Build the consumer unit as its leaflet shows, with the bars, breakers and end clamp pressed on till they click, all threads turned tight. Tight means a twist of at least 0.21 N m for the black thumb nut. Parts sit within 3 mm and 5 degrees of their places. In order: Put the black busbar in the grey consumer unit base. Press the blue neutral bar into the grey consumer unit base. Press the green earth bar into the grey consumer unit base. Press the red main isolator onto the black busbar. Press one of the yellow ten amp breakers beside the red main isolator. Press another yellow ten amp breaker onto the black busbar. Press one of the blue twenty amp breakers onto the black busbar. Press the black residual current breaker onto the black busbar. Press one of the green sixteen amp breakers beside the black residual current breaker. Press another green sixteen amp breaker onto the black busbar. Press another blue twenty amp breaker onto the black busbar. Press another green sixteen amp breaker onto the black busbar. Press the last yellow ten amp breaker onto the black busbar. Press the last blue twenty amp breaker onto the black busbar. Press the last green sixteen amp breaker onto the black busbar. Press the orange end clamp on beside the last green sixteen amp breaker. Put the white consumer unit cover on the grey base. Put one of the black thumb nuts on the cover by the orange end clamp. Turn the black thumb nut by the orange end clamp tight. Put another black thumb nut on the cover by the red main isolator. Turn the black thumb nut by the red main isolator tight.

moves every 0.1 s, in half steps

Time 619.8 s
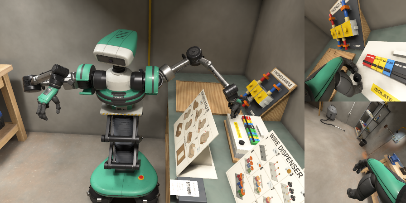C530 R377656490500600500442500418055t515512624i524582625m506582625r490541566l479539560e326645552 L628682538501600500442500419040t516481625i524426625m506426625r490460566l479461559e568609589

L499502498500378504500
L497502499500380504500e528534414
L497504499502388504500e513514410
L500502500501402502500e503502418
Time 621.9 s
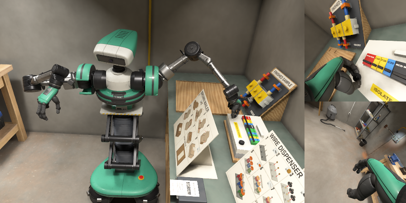C530 R376656490500600500442500418055t515512624i524582625m506582625r490541566l479539560e326645552 L628683538500600500428500431018t516469624i524437625m506436624r490460561l479461555e562598582

L498498501499620498500t501476491i498513496m500511496r500499497l500500498
L498500501499618498500t500480493i497511497m500509497l500500498e460500590
L498500501499610498500t500484495i498509497m501507497r500499497l500499498
L497500499499600498500t499488497i498508498m501506498
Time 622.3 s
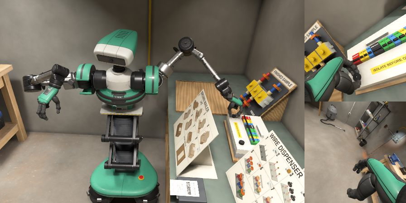C530 R377656490500600500442500418055t515512624i524582625m506582625r490541566l479539560e326645552 L627683538500600500400500497019t516469624i524436625m505435625r490459559l479461553e555598600

L500498500499592498500t499492498i499507498m501505498r500499498l500499499e497568587
L500498500499588498500t499493498i499506498l500499499e511608593
L500500500498586501500t500493498r500499499
L500498500498588501500t500494498r500499499l500499499
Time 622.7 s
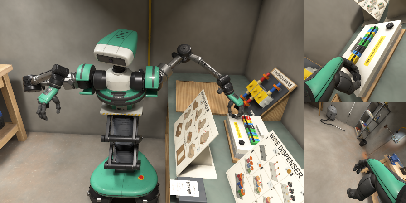C530 R377656490500600500442500418055t515512624i524582625m506582625r490541566l479539560e326645552 L627683539500600500422500563020t514470624i524436625m507434625r490458557l478459551e556616617

L500498500500592500500t501492498
L501498497501596497500t501488496i498508498m499508497
L501498497501606497500t502482494i498510497m499510496
L502498499499616498500t502479493i498511497m499511496
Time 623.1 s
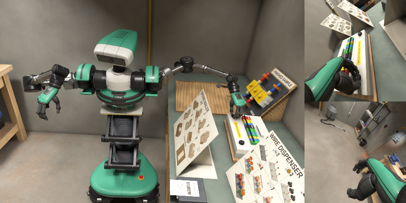C530 R377656490500600500442500418055t515512624i524582625m506582625r490541566l479539560e326645552 L628684539500600501469499595020t515471624i524437625m506435625r490458556l478458551e563636617

L502498499499622498500
L504498498499620498500
L503498496499606498500t501480494m500509497
L503498496499586498500t500482494i499509497m500508497
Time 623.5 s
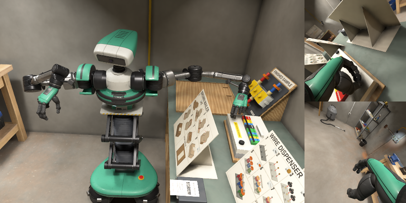C530 R377656490500600500442500418055t515512624i524582625m506582625r490541566l479539560e326645552 L628684538500600500556500583019t517471624i524437625m506437625r490458556l478458551e575643599

L501500497501550497500t498484495i499508498m500506498r499499500
L501500497502520499500t497486496i499507498m501505498
Lt497489497i499506498m501504498
Lt497490498i499505499m500503499
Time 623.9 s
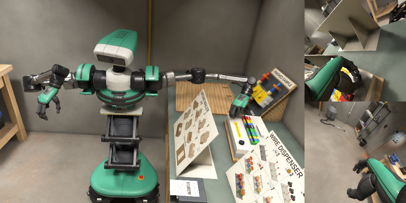C530 R377656490500600500442500418055t515512624i524582625m506582625r490541566l479539560e326645552 L628684538500600499573501568020t516471624i524437625m507436625r490457556l478458551e578642591

Lt498494498i499503499m500502499
Lt500498500i500501500m500501500
Lt501500500i500499500m500499500
Lt500501500i500498500
L502500499i500498500m500498500
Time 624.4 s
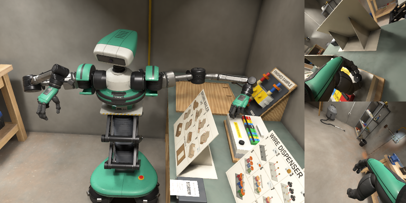C530 R377656490500600500442500418055t515512624i524582625m506582625r490541566l479539560e326645552 L628683538500600499573501568023t517474625i524435625m506435625r489457556l478458551e578642591

Lt499501499i500497500m500497500
Lt499505499i500494500m500493500r500501502l500501501
Lt498508500i500492500m500492500r500502503l500501504
Lr500502507l501502506
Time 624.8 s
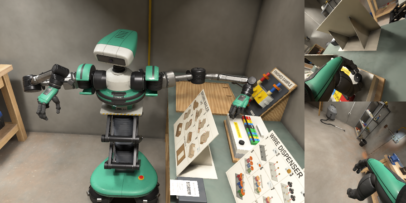C530 R377656490500600500442500418055t515512624i524582625m506582625r490541566l479539560e326645552 L628683538500600500573500568034t516478624i524429625m506429625r490458558l478459552e578642591

Lt499503500r500500504
Lr500500503l501500502
Lr500500502l500500502
hold
Lr500500502l501501502
L500498500500492500500r500500502l501500502
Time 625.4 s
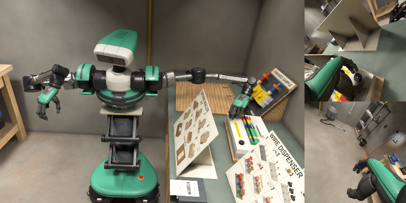C530 R377656490500600500442500418055t515512624i524582625m506582625r490541566l479539560e326645552 L628683538500600500573500568040t515481624i524426625m507426625r490459564l478461558e578642591

L500498500500462500500e486492543
L499498503500428500500r500501501l500500501
L496496506501400502500
L496496505499384503500
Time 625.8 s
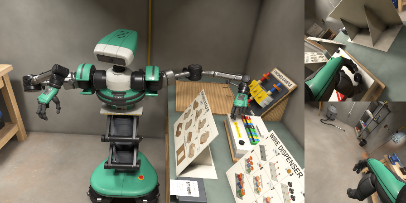C530 R377656490500600500442500418055t515512624i524582625m506582625r490541566l479539560e326645552 L628683538500600501538499593040t515481624i524426625m507426625r490459566l478461560e572641605

L496498502499376503500
L496498500498378501500
L495498498500390500500
L496496497500400500500
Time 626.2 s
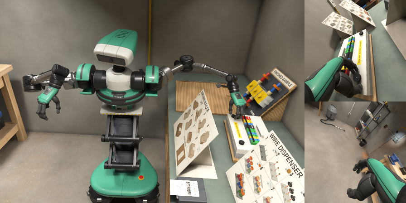C530 R377656490500600500442500418055t515512624i524582625m506582625r490541566l479539560e326645552 L628683539499600501457499590040t515481624i524426625m506426625r490460566l478461560e560629619

L499498498500408500500e462374474
L499500498498414501500
L497500499498416501500e483408444
L497500499498412501500e503462462
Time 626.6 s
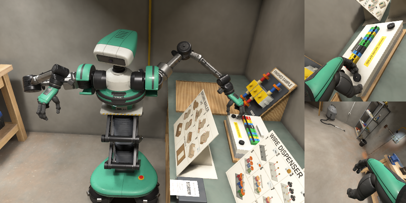C530 R376656490500600500442500418055t515512624i524582625m506582625r490541566l479539560e326645552 L627683538499600501413499549040t515481624i524426625m506426625r490460566l478461560e554606611

L500500500500404500500e526506476
L504500498500396500500e542522467
L504500498501388502500
L502500499501380502500
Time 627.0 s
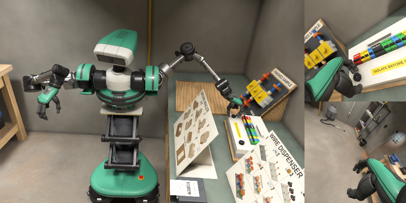C530 R377656490500600500442500418055t515512624i524582625m506582625r490541566l479539560e326645552 L627682538500600500402500481040t515481624i524426625m506426625r490460566l478461560e561608604

L502500499501378502500
L500502500502378504500
L500502500500378504500e548536408
L500502500500376504500
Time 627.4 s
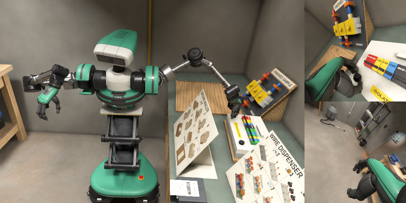C530 R376656490500600500442500418055t515512624i524582625m506582625r490541566l479539560e326645552 L628682538501600500440500420040t515481624i524426625m506426625r490460566l478461560e571612586

L498502501502374504500e526528406
L498502501502376504500e512510400
L500500500501390502500e502502407
L500500500499410503500e499508428
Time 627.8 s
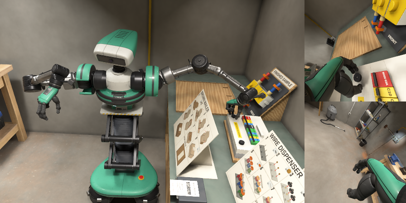C530 R377656490500600500442500418055t515512624i524582625m506582625r490541566l479539560e326645552 L628683538500600500531500405040t515481624i524426625m506426625r490460566l478461560e574615567

L500500500498448501500
L500498500500480500500
hold
hold
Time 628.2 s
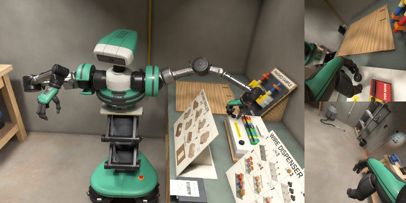C530 R377656490500600500442500418055t515512624i524582625m506582625r490541566l479539560e326645552 L628682538500600500552500415040t515481624i524426625m506426625r490460566l478461560e574617562

Lt500498500i499503500m500503500
Lt500492500i499505500m500509500e496494493
L500500500t500490500i500505500m500505500
Lt500495500i500505500m500505500
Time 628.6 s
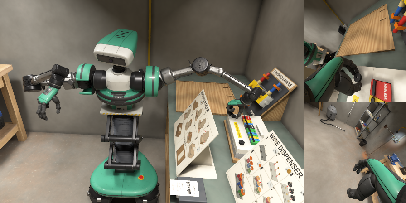C530 R377656490500600500442500418055t515512624i524582625m506582625r490541566l479539560e326645552 L628683538500600500552500415027t515473624i524431625m506432625r490460566l478461560e573616561

Lt500497500i500505500m500504500
Lt500501500i500501500m500501500
Lt501487497i499506498m500507497r500500499l501500499
Lt503471489i498514495m499513494r500500497l501500497
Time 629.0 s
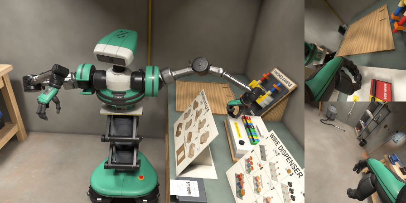C530 R377656490500600500442500418055t515512624i524582625m506582625r490541566l479539560e326645552 L628683538500600500552500414021t515471624i523435625m507436625r490460565l479461559e573616561

Lt505459480i497521492m499520490
Lt505462482m499518492r500500497l501500497
Lt505465483r500500497l501499497
Lt504468486i498518494m498515493
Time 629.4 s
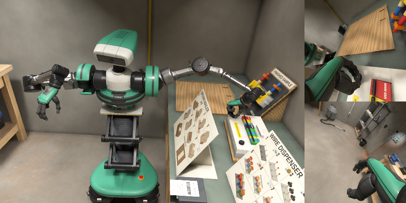C530 R377656490500600500442500418055t515512624i524582625m506582625r490541566l479539560e326645552 L628683537500600500552500414018t515469623i523435625m507437624r490460561l479461555e573616561

L501498502500506500500t504473489i499514496m499512495r500500497l500500498e495492496
L500498500500534500500t503478492i499511497m499510496r500499497l500500498e483470497
L500500500499566498500t502484495i499509498m500507498l500500498
L501500502499596498500t501488496i499507498m500505498r500499498l500499498
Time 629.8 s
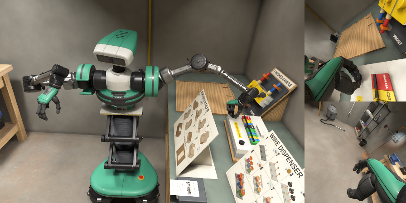C530 R376656490500600500442500418055t515512624i524582625m506582625r490541566l479539560e326645552 L628683537500600500523500403019t516469623i524434625m505437625r490459558l479460553e571611561

L501500502499614498500t500491498i499506499m501504499r500499498
L501500502499624498500t500492498l500499499
L501502502499624498500t501490497i499506498r500499499l500499499
L501502502499624498500t501488497r500499499
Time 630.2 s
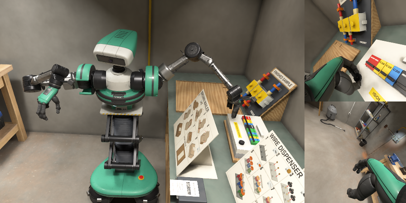C530 R376656490500600500442500418055t515512624i524582625m506582625r490541566l479539560e326645552 L628683538500600500442500419020t515471624i523435625m506437625r490458556l478459551e563598573

L500502500499624498500t501488497l500499499
L499502498499624498500t502484496i500507498m500505498
L499500498499622498500t502481494i499509498m499507497
L499500498499614498500i499510497
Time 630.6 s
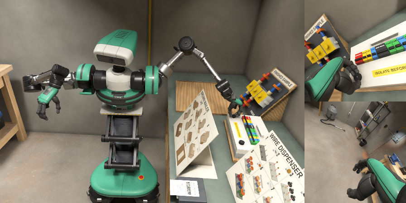C530 R377656490500600500442500418055t515512624i524582625m506582625r490541566l479539560e326645552 L627683539500600500400500491019t516469624i524434625m506437625r490458556l478458551e555595593

L499500498499604498500t501483495r499499500e489546598
L498500496499596498500t501485495i499510497
L498500496499590498500
L498500496499584498500t501486495m501507497
